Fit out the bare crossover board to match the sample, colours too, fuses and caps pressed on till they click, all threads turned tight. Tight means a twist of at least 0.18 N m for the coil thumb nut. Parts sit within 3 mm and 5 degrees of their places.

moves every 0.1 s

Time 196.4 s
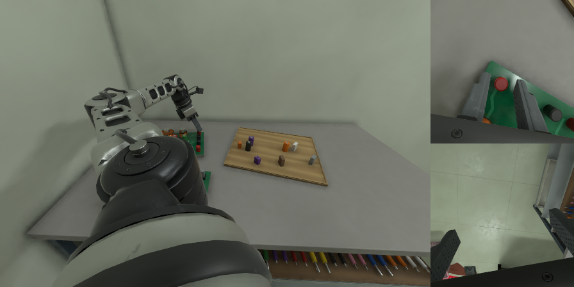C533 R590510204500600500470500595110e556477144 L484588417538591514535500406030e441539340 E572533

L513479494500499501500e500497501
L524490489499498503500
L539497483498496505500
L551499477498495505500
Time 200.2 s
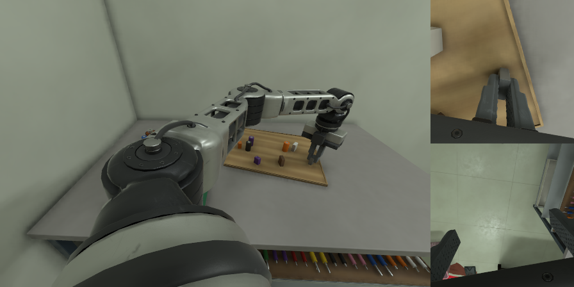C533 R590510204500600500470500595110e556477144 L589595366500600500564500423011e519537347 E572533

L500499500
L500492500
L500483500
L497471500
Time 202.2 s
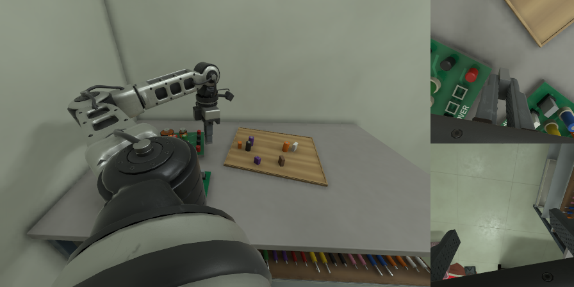C533 R590510204500600500470500595110e556477143 L492579377500600500530500405011e436537336 E572533

L436499507500508501500e469493468
L436499507500508501500e474498469
L436500507500507500500e479501472
L436501506500507500500e482501473
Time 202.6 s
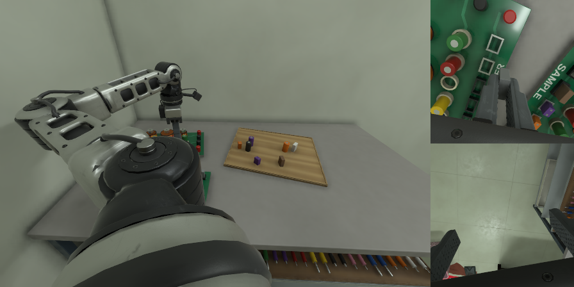C533 R590510204500600500470500595110e556477143 L464579380501600500519500402011e424536323 E572533

L436500506500508501500e486501477
L437500506500508501500
L440501506500507500500
L451504505500506500500
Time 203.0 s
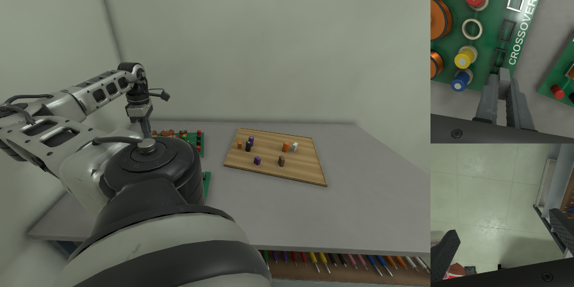C533 R590511204500600500470500595110e556477143 L437580383501600500508499400011e419535314 E572533

L465508504500505501500
L481510503
L493508501e500506500
L499504500
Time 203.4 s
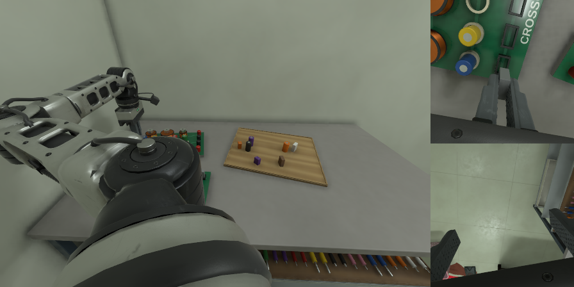C533 R590510204500600500470500595110e556477143 L430583384500600500505500400011e419536313 E572533

hold
hold
hold
L501504500
L501509500
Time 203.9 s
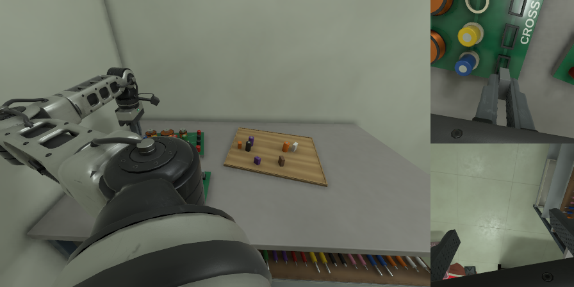C533 R590510204500600500470500595110e556477143 L430584384500600500505500400011e419536313 E572533

L501516500
L501520501
L500519500
L500515500
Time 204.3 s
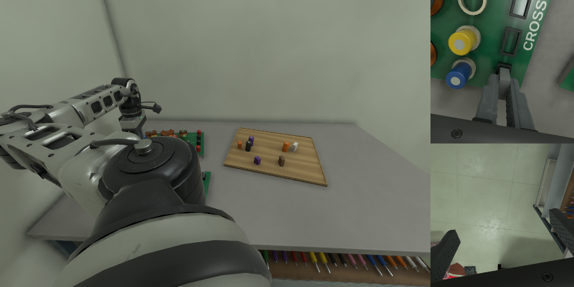C533 R590510204500600500470500595110e556477143 L430591384500600499505499400011e419539312 E572533

L500509500
L500504500
hold
hold
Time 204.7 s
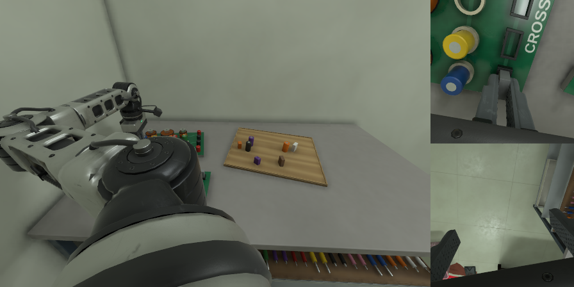C533 R590510204500600500470500595110e556477144 L430594384500600500505500400011e419540313 E572533

L500502500500500500513
hold
hold
hold
L500498500
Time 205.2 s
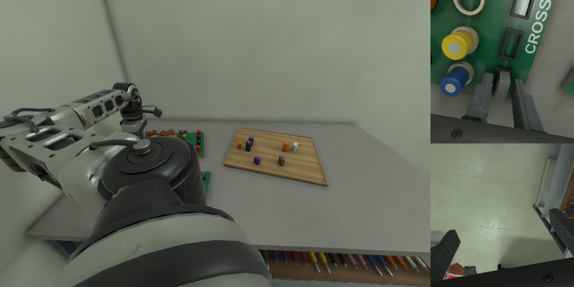C533 R590510204500600500470500595110e556477143 L430594384500600500505500400024e419540312 E572533

L500491500
L500483500e500496501
L501477500e500493501
L505475500500500500496e500491501
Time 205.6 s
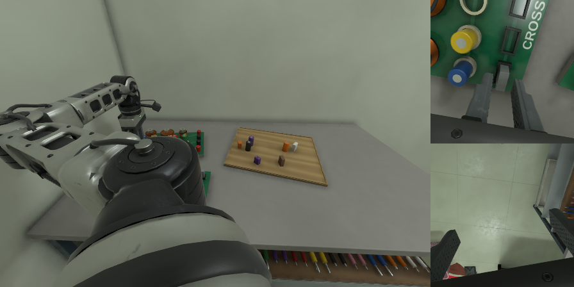C533 R590510204500600500470500595110e556477144 L430587384500600500505500400024e419538312 E572533

L517482501500498500500e502494504
L533492501500495500500e504499508
L549498502500493500500e507502513
L559500502500492500500
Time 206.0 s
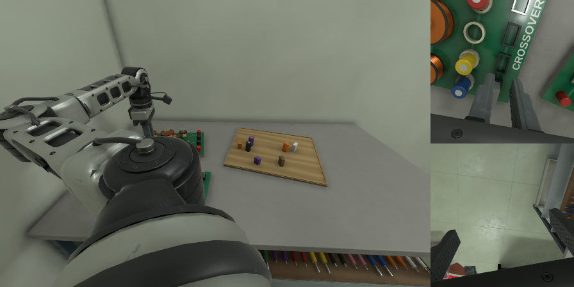C533 R590510204500600500470500595110e556477143 L444583384500600500511500401020e420537316 E572533

L564500502500491500500
L565501502500490500500e517500526
L565500502500490499500e523502531
L565500502500491499500e526501531
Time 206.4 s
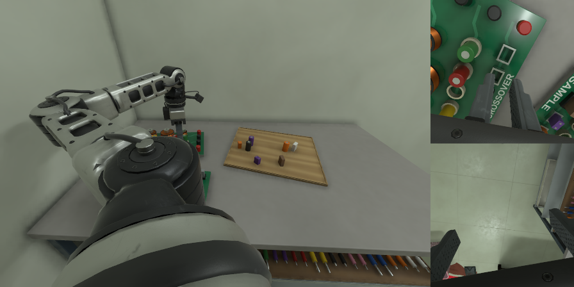C533 R590510204500600500470500595110e556477144 L468583385499600500523500403020e428536328 E572533

L565500502500491499500e530499532
L565500502500491500500e534496532
L565500502500490500500e539497531
L565500502500490499500e543497530
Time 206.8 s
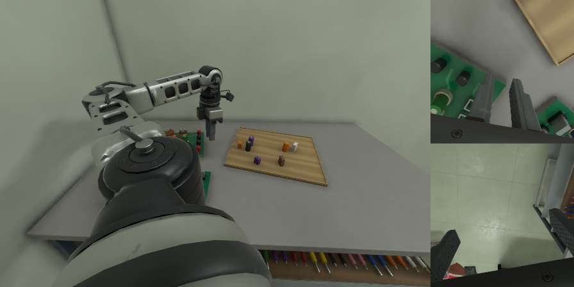C533 R590510204500600500470500595110e556477143 L501583385499600500538500408020e444535342 E572533

L565500502500491499500
L565500502501491500500
L565500502501491500500
L565500503500491499500
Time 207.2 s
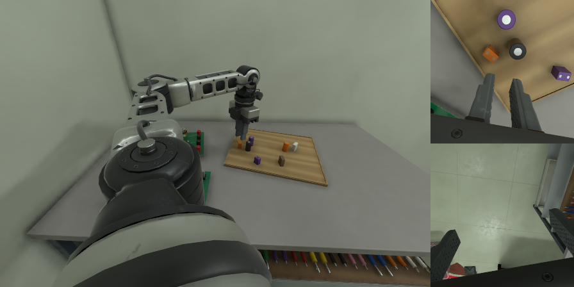C533 R590510204500600500470500595110e556477143 L529583386499600500551500414020e466534352 E572533

L565500503500491499500
L565500502501491500500
Re500500500 L565500502501491500500e565495499
L564500502501491499500
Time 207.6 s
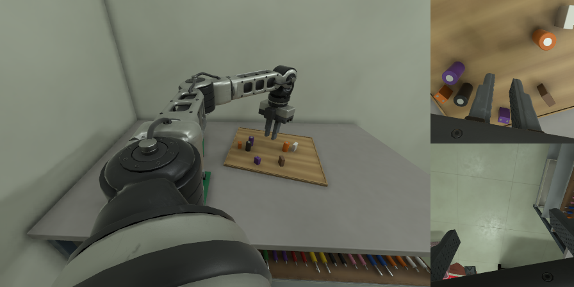C533 R590510204500600500470500595110e556477143 L558583386499600499562500422020e494533355 E572533

L559502503501491499500
L551507503500492500500
L535508502501495500500
L519507501501498499500
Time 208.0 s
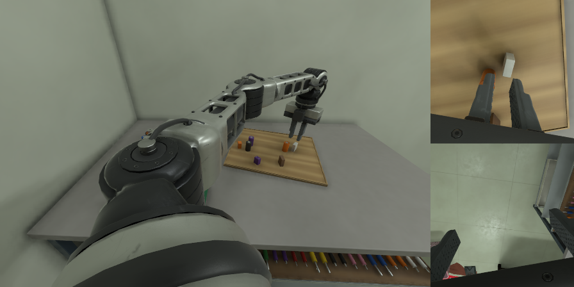C533 R590510204500600500470500595110e556477144 L580585386499600500571500429020e520533347 E572533

L507504502
hold
hold
hold
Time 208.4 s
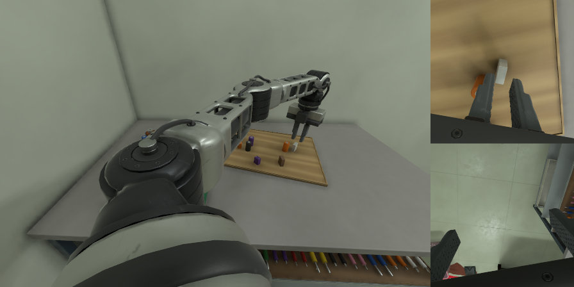C533 R590510204500600500470500595110e556477144 L582586387500600500571500430020e522533345 E572533

L499506501
L499513501
L499518501
L500519501
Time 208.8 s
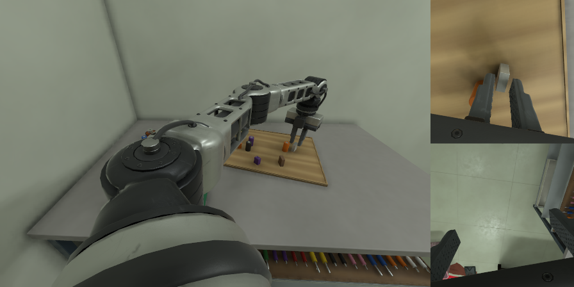C533 R590510204500600500470500595110e556477144 L581592387500600500571500430020e522535346 E572533

L500514501
L500508500
hold
hold
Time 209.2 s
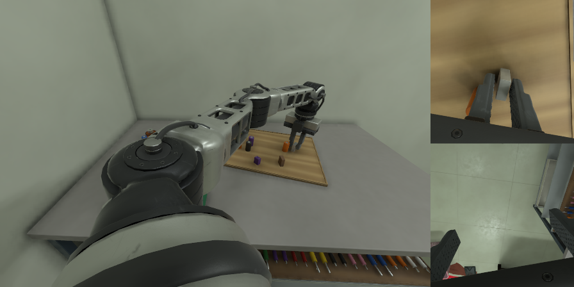C533 R590510204500600500470500595110e556477144 L581595387500600500571500430020e522537345 E572533

hold
L500500500500500500480
hold
hold
hold
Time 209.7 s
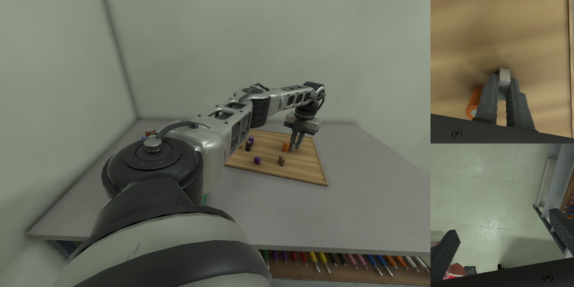C533 R590510204500600500470500595110e556477144 L581595387500600500571500430011e522537345 E572533

L500496500
L500488500
L500477500
L500466500
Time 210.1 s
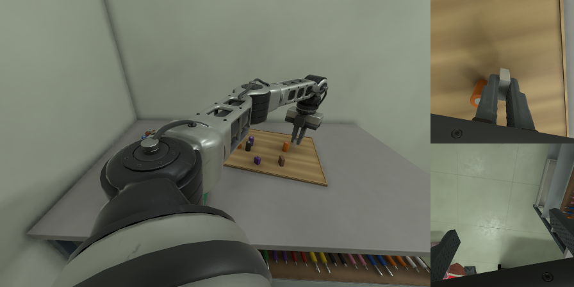C533 R590510204500600500470500595110e556477143 L581588387500600500571500430011e522535346 E572533

L494467499
L484477499500502501500
L469489500500505501500
L454496499500507500500
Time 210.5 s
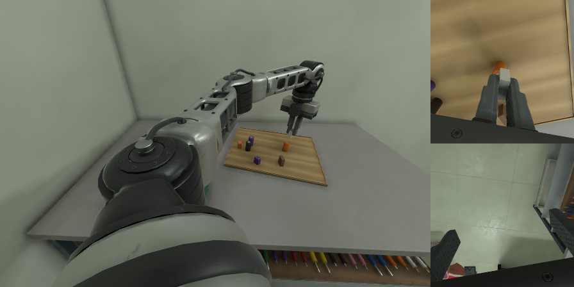C533 R590510204500600500470500595110e556477144 L572579387500600501568501426011e513531350 E572533

L443499498499509500500
L437500497499510500500
L435500497499510500500
L435500498499510500500
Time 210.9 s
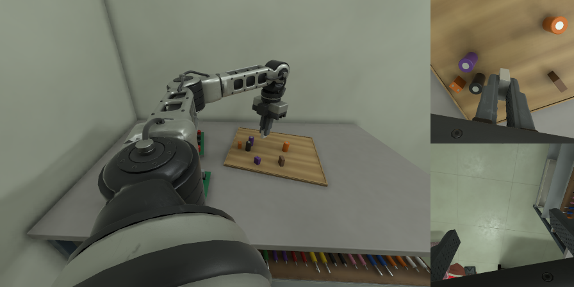C533 R590510204500600500470500595110e556477144 L544579386500600501556501417011e483532355 E572533

L435500498499510501500
L434500497499510501500
L434500497499510500500
Re500500500 L434500498499510500500e449507478
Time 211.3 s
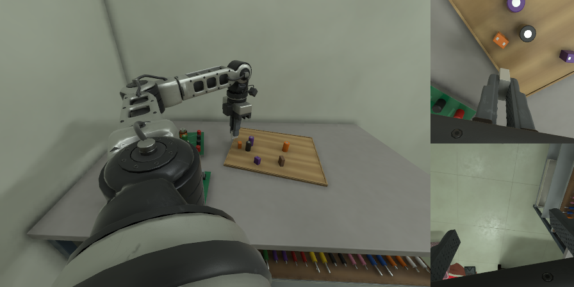C533 R590510204500600500470500595110e556477144 L520579386500600500545500411011e457534349 E572533

L435500498500510501500e453509475
L436500498500510501500e456506472
L435500498500510501500e460504470
L435500498499510500500e463499468
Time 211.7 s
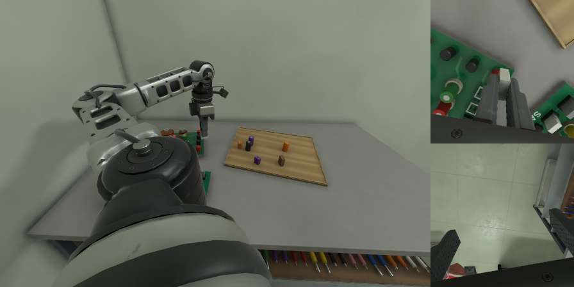C533 R590510204500600500470500595110e556477144 L487579385500600501529501404011e438537337 E572533

L435500498499510500500e467493468
L435500498500510501500e472495468
L436499498500510501500e476500469
L436500498500510500500e481499473
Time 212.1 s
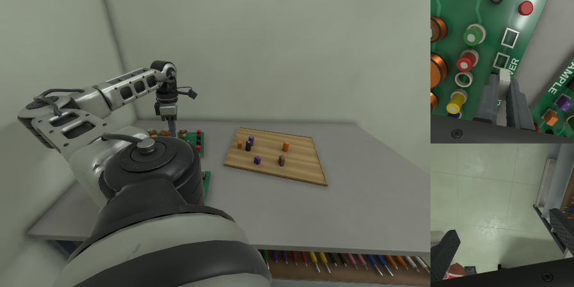C533 R590510204500600500470500595110e556477144 L459579384500600500514500401011e425535324 E572533

L442502498500509501500e486500478
L455506499500507501500e491503484
L471509499500505500500
L486509500500503500500
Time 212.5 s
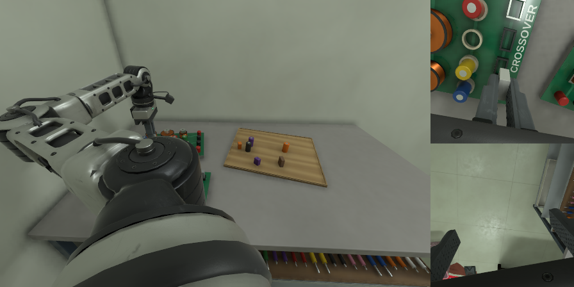C533 R590511204500600500470500595110e556477143 L442582384500600500505500400011e420537316 E572533

L496506500
L500503500
hold
hold
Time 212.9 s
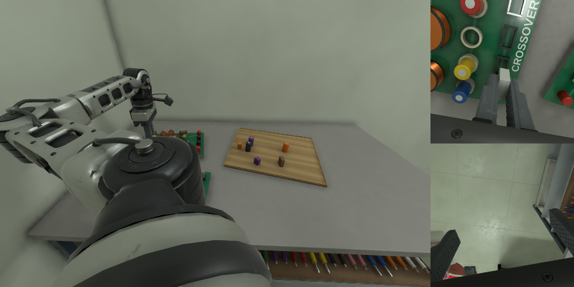C533 R590511204500600500470500595110e556477143 L441584384500600500504500400011e420537315 E572533

L500504501
L500509501
L500516501
L500521500
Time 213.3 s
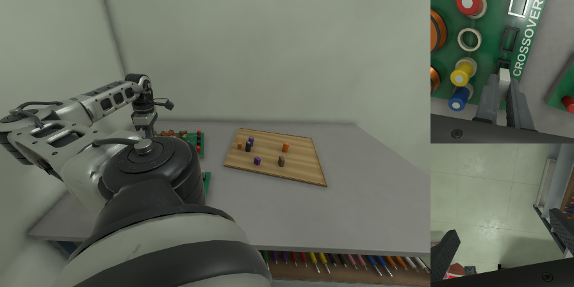C533 R590511204500600500470500595110e556477143 L441588384500600500504500400011e420538315 E572533

L500519500
L500515500
L500509500
L500504500
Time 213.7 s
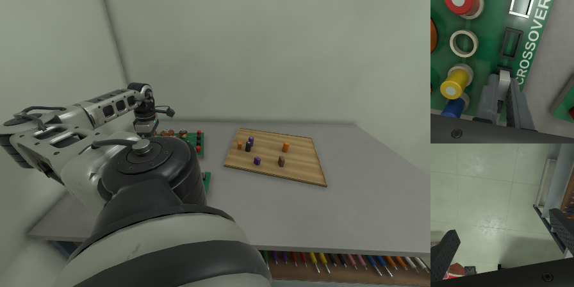C533 R590511204500600500470500595110e556477143 L441594384500600500504500400011e420540315 E572533

hold
hold
L500501500500500500513
hold
hold
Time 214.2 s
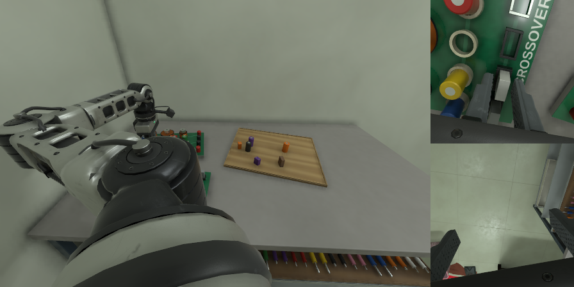C533 R590511204500600500470500595110e556477143 L441595384500600500504500400024e420540315 E572533

hold
L501499500
L501492500e500501500
L500483500
L501477500
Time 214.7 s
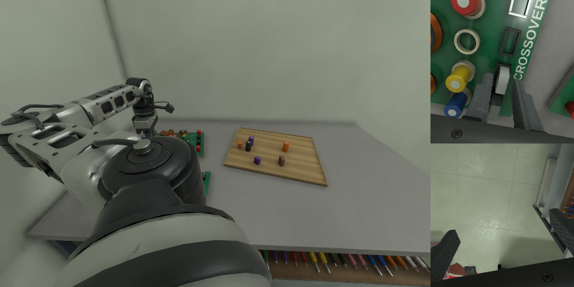C533 R590510204500600500470500595110e556477143 L441590384500600501504501400024e420539315 E572533

L504475500500498500503
L516482498500494500500
L530491495500489500500e504499508
L546498493500484500500e507504512
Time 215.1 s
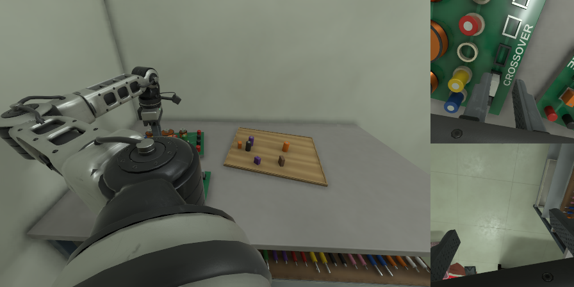C533 R590510204500600500470500595110e556477144 L449582383500600501513501401027e421536317 E572533

L558500492500480500500e510503517
L563500491500478500500e514501522
L563500490500477500500e519500527
L564500491500476499500e522499528
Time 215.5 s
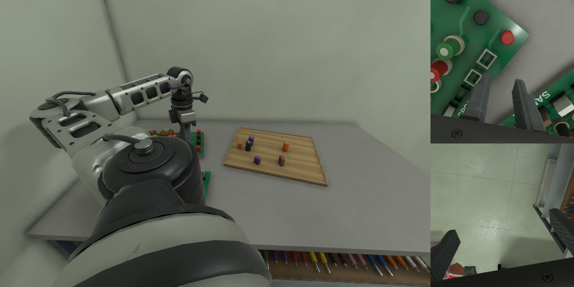C533 R590510204500600500470500595110e556477144 L478582378499600501547501412027e427537326 E572533

L564501491500476499500e527498531
L564501491500477499500e530496531
L563501490500477499500e535498531
L564499490500477499500e541497531
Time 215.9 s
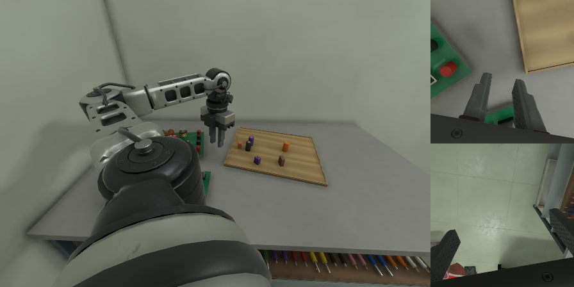C533 R590510204500600500470500595110e556477143 L506583374499600500575501433027e440536339 E572533

L564500490500476499500e545496529
L564500491500476499500
L563500491500477499500
L563500490500477500500
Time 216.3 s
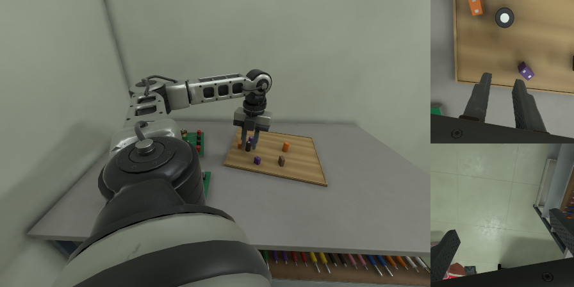C533 R590510204500600500470500595110e556477143 L534583370500600500593500463027e461534351 E572533

L563501491500477500500
L559504492500479499500
L550508492501482499500
L533508495501487499500
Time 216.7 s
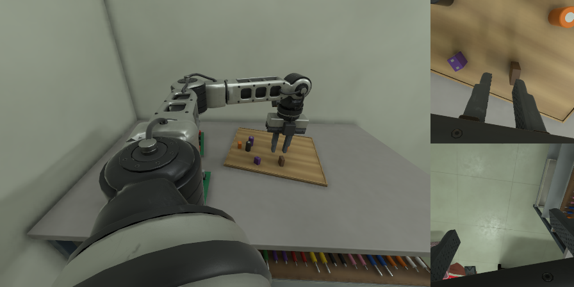C533 R590510204500600500470500595110e556477143 L558585365499600500600501492027e485533355 E572533

L517507498500493500500
L506504500
L502502500
L500500500
hold
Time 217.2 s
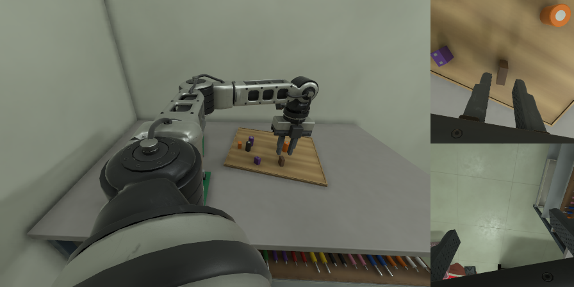C533 R590510204500600500470500595110e556477143 L561587365499600500600501496027e490534355 E572533

hold
hold
L500506500500498500500
L500512500500497500500
L499517500500498500500
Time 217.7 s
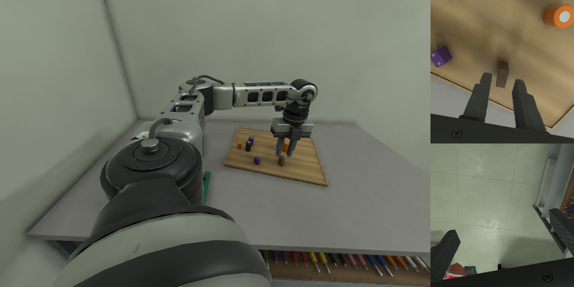C533 R590510204500600500470500595110e556477143 L561589365499600500600501498027e490534355 E572533

L500518500
L500514500500499500500
L500508500
hold
